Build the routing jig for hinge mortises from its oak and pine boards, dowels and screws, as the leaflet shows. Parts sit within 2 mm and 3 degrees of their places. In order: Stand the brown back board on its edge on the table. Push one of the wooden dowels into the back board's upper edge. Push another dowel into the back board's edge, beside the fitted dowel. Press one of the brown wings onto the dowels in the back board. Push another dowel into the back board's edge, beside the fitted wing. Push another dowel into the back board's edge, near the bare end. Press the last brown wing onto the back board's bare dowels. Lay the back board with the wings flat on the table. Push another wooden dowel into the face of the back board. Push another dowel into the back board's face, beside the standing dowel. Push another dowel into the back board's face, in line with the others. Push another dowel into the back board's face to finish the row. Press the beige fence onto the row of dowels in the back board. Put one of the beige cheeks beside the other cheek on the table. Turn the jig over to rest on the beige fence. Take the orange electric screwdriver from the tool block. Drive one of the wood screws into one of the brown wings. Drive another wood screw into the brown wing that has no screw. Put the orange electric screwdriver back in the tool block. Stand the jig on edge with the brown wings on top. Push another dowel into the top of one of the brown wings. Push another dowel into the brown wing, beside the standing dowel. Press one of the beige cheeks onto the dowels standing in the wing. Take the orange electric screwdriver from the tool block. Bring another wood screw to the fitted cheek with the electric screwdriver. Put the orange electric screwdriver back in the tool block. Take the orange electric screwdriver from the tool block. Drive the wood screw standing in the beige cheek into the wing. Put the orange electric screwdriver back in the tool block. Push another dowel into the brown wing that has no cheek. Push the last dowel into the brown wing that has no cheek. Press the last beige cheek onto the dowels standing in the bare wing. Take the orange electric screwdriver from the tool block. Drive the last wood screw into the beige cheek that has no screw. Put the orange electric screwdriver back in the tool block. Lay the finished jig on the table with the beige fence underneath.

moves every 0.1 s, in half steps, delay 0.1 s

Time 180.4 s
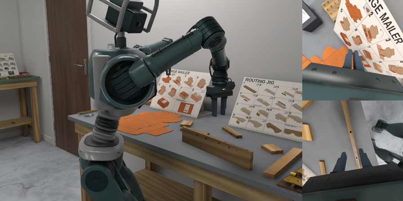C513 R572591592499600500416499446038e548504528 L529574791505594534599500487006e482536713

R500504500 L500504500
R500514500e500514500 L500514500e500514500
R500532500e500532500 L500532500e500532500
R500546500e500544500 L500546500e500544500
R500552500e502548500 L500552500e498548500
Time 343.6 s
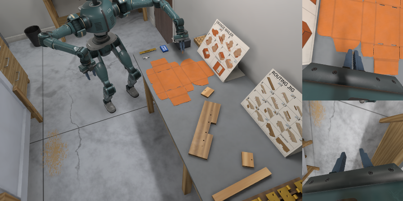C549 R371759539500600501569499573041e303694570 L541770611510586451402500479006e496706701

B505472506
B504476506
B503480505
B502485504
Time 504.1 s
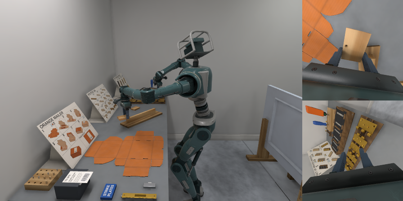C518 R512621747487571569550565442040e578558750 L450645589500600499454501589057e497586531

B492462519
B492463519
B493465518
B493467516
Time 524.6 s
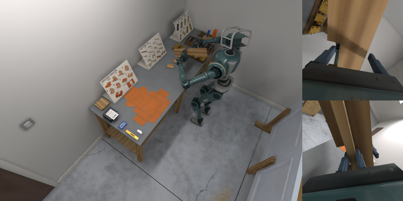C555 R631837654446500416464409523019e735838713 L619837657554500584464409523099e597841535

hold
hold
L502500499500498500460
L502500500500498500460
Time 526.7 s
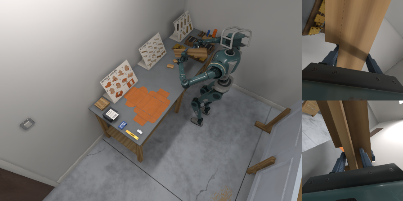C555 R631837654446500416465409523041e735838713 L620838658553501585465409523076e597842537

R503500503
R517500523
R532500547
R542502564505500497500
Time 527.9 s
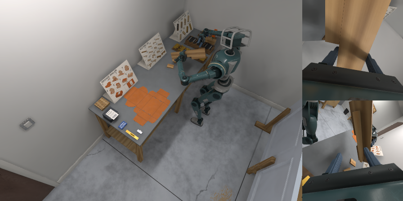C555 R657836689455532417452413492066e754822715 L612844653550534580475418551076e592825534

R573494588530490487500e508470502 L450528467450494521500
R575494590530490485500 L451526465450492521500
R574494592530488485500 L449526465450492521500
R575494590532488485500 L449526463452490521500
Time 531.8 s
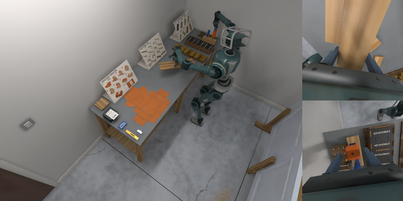C555 R732849781518598489446500416066e747797716 L578861629499600501479499598076e591794555

R500522500
R500508500
hold
R502500500500500500460
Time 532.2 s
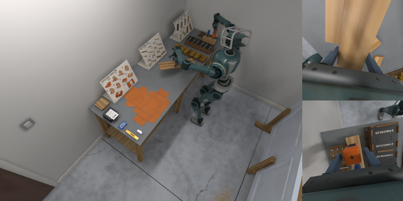C555 R732855781517598488446500416066e748799717 L578861629499600501479499598076e591794555

R502500500500500500460
R500500500500500500460
R500498500500500500460
R500498500500500500460
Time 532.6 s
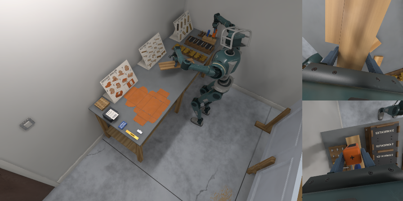C555 R732855781518598488446500416043e748799717 L578861629499600501479499598076e591794555

R500498498500500500490
R500498498500500500490
R500498500500500500490
hold
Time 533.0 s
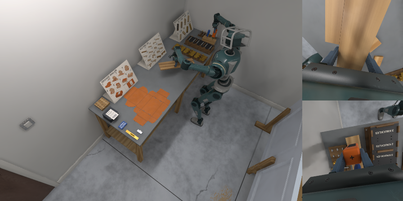C555 R732855781518598488446500416042e748799717 L578861629499600501479499598076e591794555

hold
hold
hold
hold
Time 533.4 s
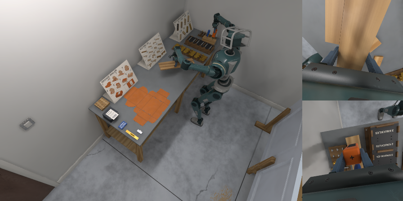C555 R732855781518598488446500416042e747799717 L578861629499600501479499598076e591794555

hold
hold
hold
hold
R500476498
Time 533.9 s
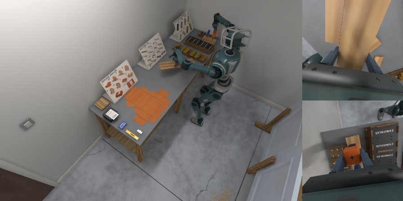C555 R732855781518598488446499416042e747799717 L578861629499600501479499598076e591794555

R500452498
R500430498
R500420498
R500420500
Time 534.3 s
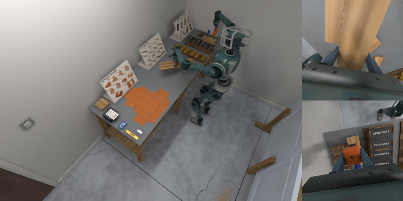C555 R732844781517598488446500416042e747796716 L578861629499600501479499598076e591794555

R500428500
R500440498
R500454498
R500474498
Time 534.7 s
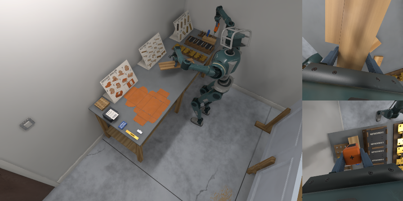C555 R732832781517598488446500416042e741791716 L578861629499600501479499598076e591794555

hold
R500498500
hold
hold
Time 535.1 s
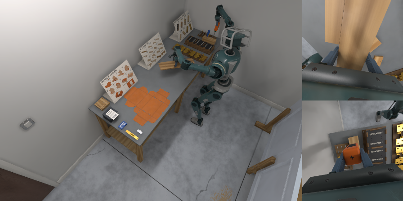C555 R732829781518598488446500416042e739790716 L578861629499600501479499598076e591794555

hold
hold
R502500499
hold
hold
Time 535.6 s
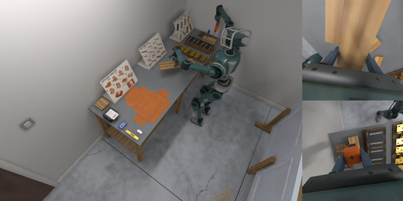C555 R732829781518598488446500416042e739790716 L578861629499600501479499598076e591794555

hold
L500494498
R500488498e498486500 L502484499e501486502
R500470498e496470499 L502468499e501472502
R500454498e492460500 L502452500e501460502
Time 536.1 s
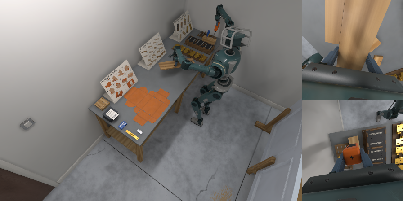C555 R732827781518598488446500416042e740789716 L578860629499600500479499598076e591793555

R502450499e490460500 L500448500e500458502
R502456500e492462500 L500454500e500460502
R500458500e496460501 L500456498e500460502
R500460500e500460500 L500458498e500460502
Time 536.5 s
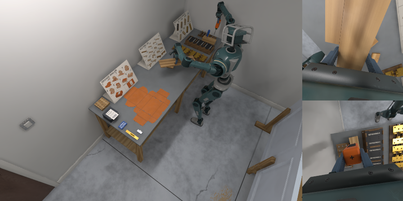C555 R732818781518598488446500416042e738781715 L578850629499600500479499598076e591785555

R500464498e508460500 L500464498e500462502
R500480498e510472500 L502480499e499474504
Re508490500 L502492499
hold
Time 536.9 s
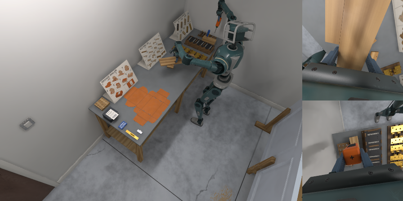C555 R732812781518598489446500416042e739773715 L578845629499600500478499598076e591777555

L500494500
hold
hold
B500501501
B500503502
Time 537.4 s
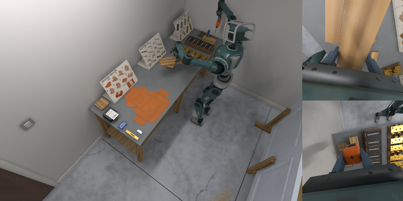C555 R732813781518598488446500416042e740773716 L578845629499600501479499598076e591777555

B501505504
B501508507
B502511510
B502514512
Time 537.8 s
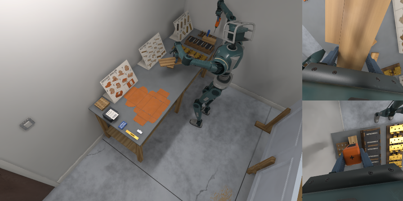C555 R728813780518598488447500415042e737773714 L576845626499600500477499597076e590777553

R500496498 B503517515
B503520517
B503523519
B503525521
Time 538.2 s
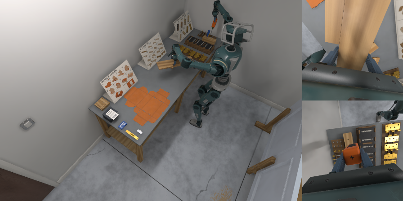C555 R715813775518598489451500413042e726773711 L570845615499600500473499596076e586777543

B503527524
B504530526
B504532527
B504534529
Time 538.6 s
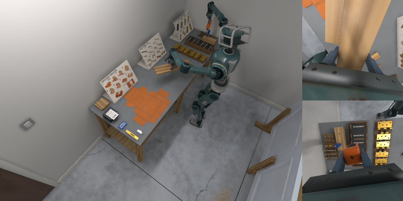C555 R694813767519598491457500410042e710773703 L561845597499600500467499594076e582777526

B504535531
B505536532
B505538533
B505540534
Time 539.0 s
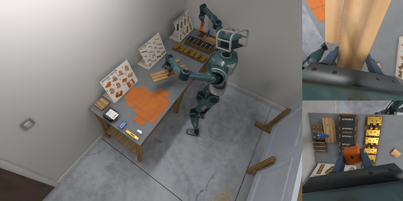C555 R668813754520598492465500406042e690773692 L550845573499600500459499591076e578777504

B505540534
B505540535
B504541535
B504541536
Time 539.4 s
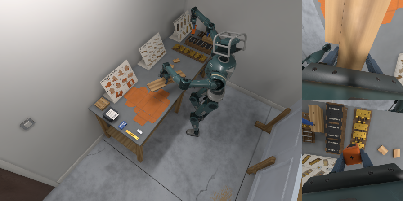C555 R640812736520598494475500403042e668773676 L541845544499600500450499586076e575777478

B505541535
B505541536
B505540535
B505539534
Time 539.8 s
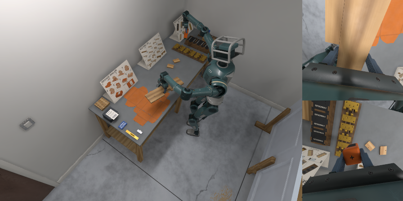C555 R617812718521598496484500401042e647773658 L535845518499600500442499581076e576777452

B505538532
B505537532
B504536531
B504534530
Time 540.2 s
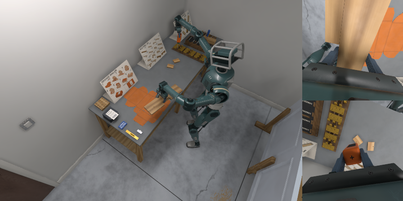C555 R590813693521598499495500400042e629773640 L531845485499600500433499574076e579777427

B504532528
B504530526
B504528524
B503525522
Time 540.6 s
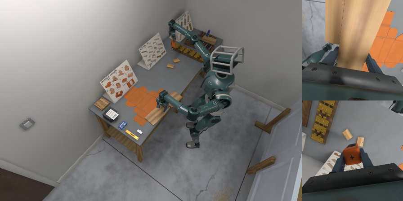C555 R572813672521598500503500400042e616773623 L531845460499600500427499569076e583777406

B503523520
B503521517
B503518515
B502514513
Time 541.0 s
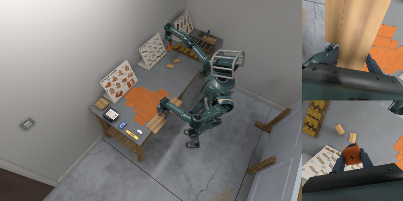C555 R562813658521598502509500400042e607773610 L532845444499600500424499565076e587777392

B501511511
B501509507
B501506505
hold
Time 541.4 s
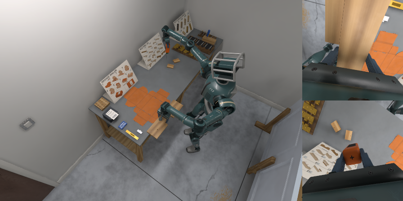C555 R555813648521598502512500401042e602773603 L533845433499600500421499562076e590777384

B507502506
B520504517
B535508531
L493498494 B547511543
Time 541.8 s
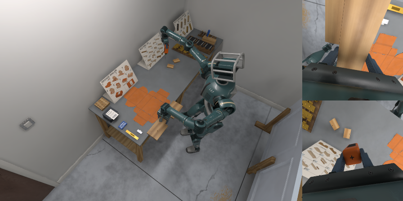C555 R549813645520598502514499401042e597773600 L532844429498600499420499560076e589777381

B555513549
L500494498500500498500 B556513550
B549511544
B538509535
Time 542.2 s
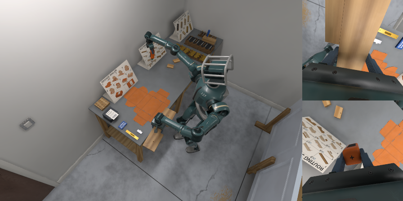C555 R506813620521598506528500404042e560773583 L519845405499600500412499548076e583777366

B524506522
B509502508
B501500501
B500500501
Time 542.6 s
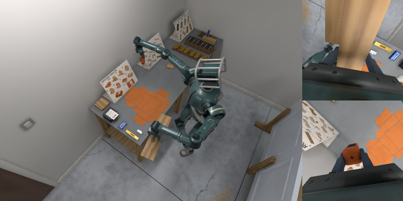C555 R485813605520598507535500406042e542773572 L513845391500600500409500542076e580777357

B502500502
B504500504
B505501505
B506502505
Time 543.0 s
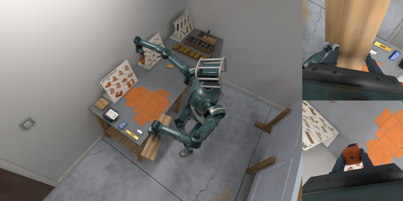C555 R484813604520598507535500406042e541773572 L513845391499600499409500542076e580777357

B507502505
B508501507
B509501508
B509501508
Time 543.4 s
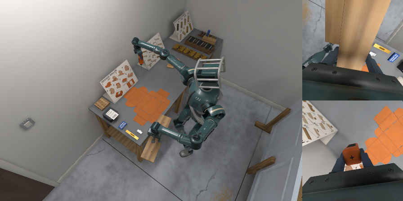C555 R480812601520598507537500407042e537773569 L513844387499600499408500540076e579777354

B509502508
B510502509
B510502509
B510502509
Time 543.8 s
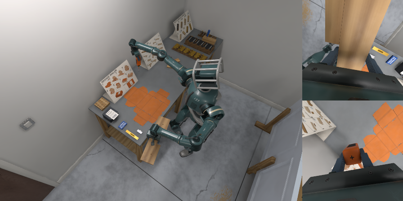C555 R473813595520598508539500408042e531773565 L511844383499600499407500538076e579777352

B511502509
B511502510
B511502510
B511503510
